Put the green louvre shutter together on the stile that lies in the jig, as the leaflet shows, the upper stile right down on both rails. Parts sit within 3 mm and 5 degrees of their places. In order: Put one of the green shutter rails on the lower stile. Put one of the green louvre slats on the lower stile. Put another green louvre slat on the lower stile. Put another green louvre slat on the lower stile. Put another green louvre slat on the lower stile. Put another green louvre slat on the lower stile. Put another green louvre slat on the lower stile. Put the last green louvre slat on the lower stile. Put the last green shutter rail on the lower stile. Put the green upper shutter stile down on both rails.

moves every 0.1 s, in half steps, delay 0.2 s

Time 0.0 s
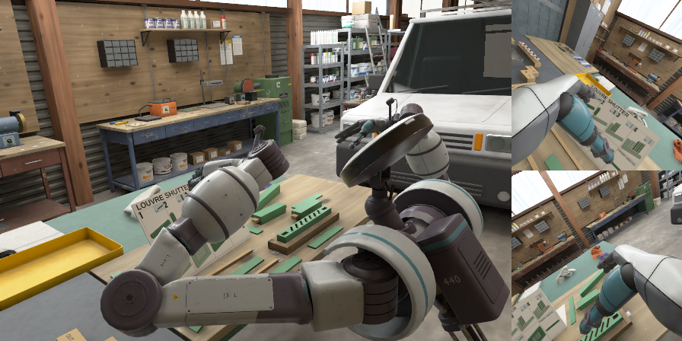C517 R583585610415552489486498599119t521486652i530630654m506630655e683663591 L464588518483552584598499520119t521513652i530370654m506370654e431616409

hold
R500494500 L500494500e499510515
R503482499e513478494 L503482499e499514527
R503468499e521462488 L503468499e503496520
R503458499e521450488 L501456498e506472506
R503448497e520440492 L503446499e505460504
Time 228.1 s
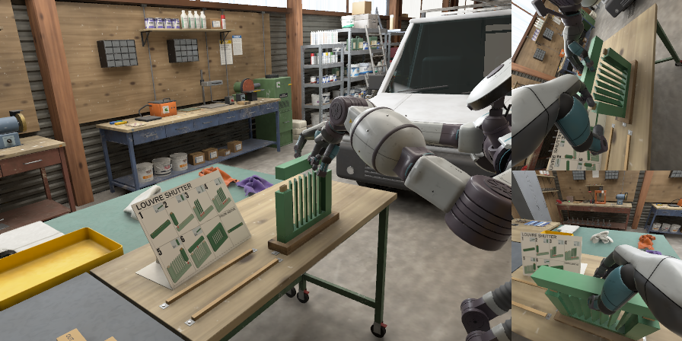C517 R541598596466585461425500566034t522529653i530584654m506584654e645592686 L541593538459591497506500400029t524476634i525408635m509446593e606579417

R502488501
R498490499t504527492i499483495m500491497
R496494499
hold
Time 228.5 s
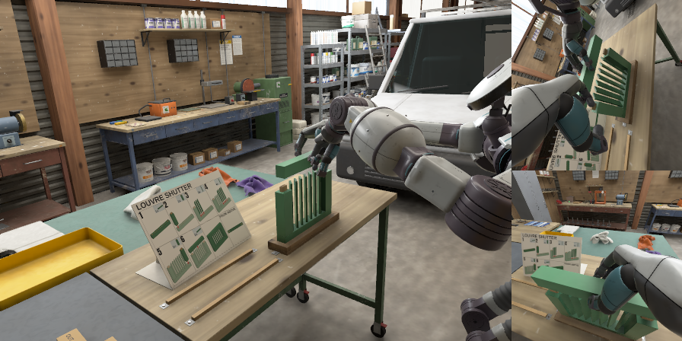C517 R541596596466585461425500566034t522529653i530584654m506584654e645591685 L541593538459591497506500400029t524476634i525408635m509446593e606579417

hold
hold
R504494501
R505490504
R502488501e503488503
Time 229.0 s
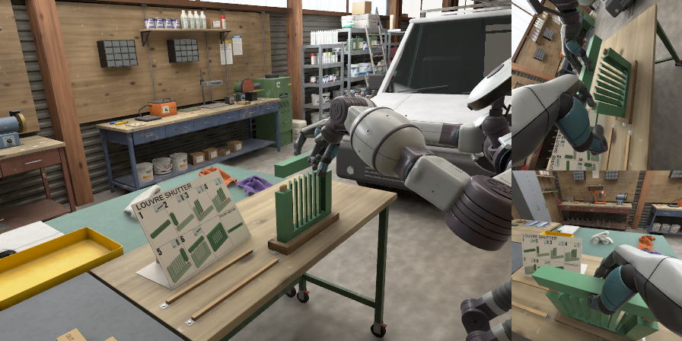C517 R541596596466585461425500566034t523530653i530584654m506584654e645591685 L541593538459591497506500400029t524476634i525408635m509446593e606579417

R499490497502498501500
hold
hold
hold
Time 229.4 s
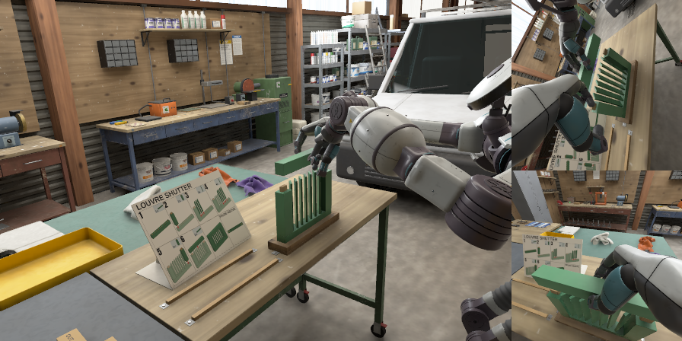C517 R541594596466586461425499566034t523530653i530584654m506584654e645589685 L541593538459591497506500400029t524476634i525408635m509446593e606579417

R500506500
R502514501
R502522501
R500526500
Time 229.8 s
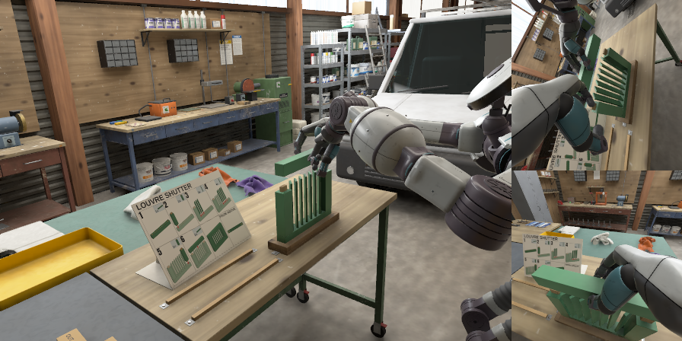C517 R541595596466586461425499566034t523530653i530584654m506584654e645590685 L541593538459591497506500400029t524476634i525408635m509446593e606579417

R500528500
R500526500
R502522501t503526493
R502516501
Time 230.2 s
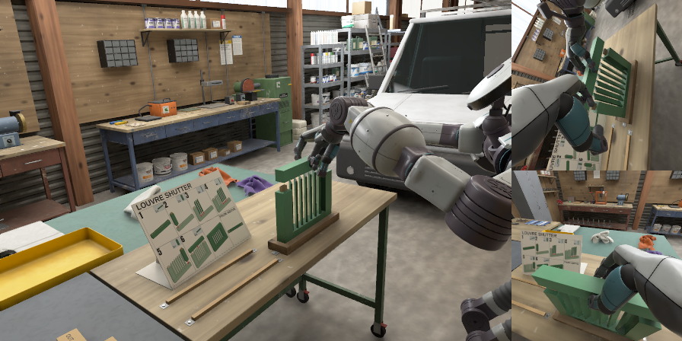C517 R541601596466586461425499566034t523530653i530584654m506584654e646594686 L541593538459591497506500400029t524476634i525408635m509446593e606579417

R500510500e503502503
R501508498e503500503
R501506498e503502503
R500506500
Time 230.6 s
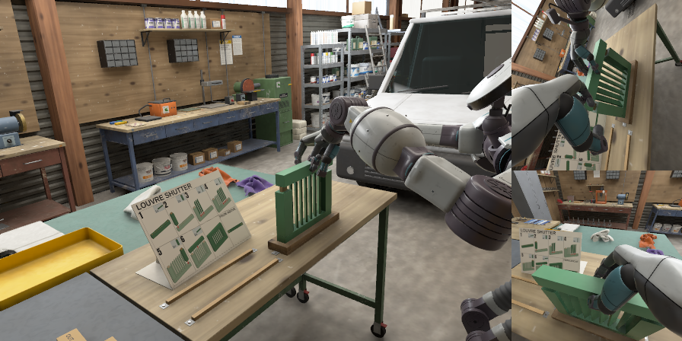C517 R541605596466586461425499566034t523530653i530584654m506584654e646595687 L541593538459591497506500400029t524476634i525408635m509446593e606579417

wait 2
R500506500
hold
R500504500
R502500501
R502496501
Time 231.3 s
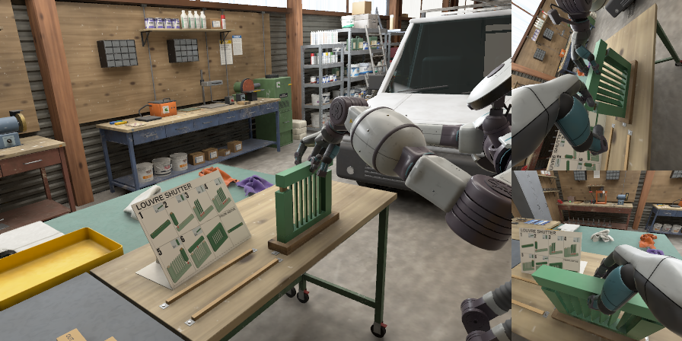C517 R541605596465585461425499566034t523530653i530584654m506584654e646596687 L541593538459591497506500400029t524476634i525408635m509446593e606579417

R501492503t501526493
R501488503
R500488500
R497492497500498500500
